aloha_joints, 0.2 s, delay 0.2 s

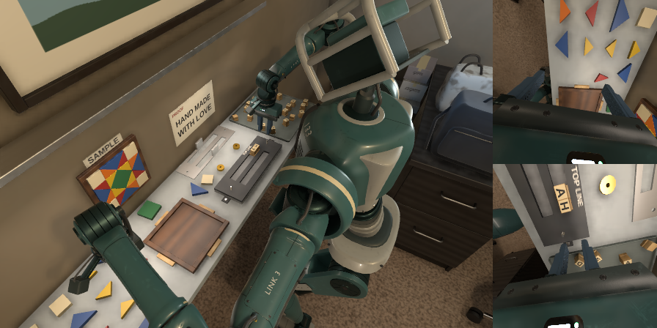R joints 111 51 -120 127 -88 72 -18, 358 -196 72, 1 0 -100, 100 0 1, 26. L joints 92 95 -80 109 -86 101 -85, 335 484 164, 1 0 -100, 99 -16 1, 110. Torso joints 334. Base. Camera -19 585 802, 35 -59 -73, -87 -50 -1
[1.612, 1.653, -1.404, 1.904, -1.508, 1.759, -1.475, 1.00, 1.929, 0.893, -2.088, 2.210, -1.534, 1.254, -0.315, 0.24, 0.334, 0.000, 0.000, 0.000]

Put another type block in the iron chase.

[1.610, 1.654, -1.406, 1.905, -1.510, 1.755, -1.475, 1.00, 1.999, 1.303, -2.167, 2.159, -1.588, 1.362, -0.748, 0.24, 0.335, 0.000, 0.000, 0.000]
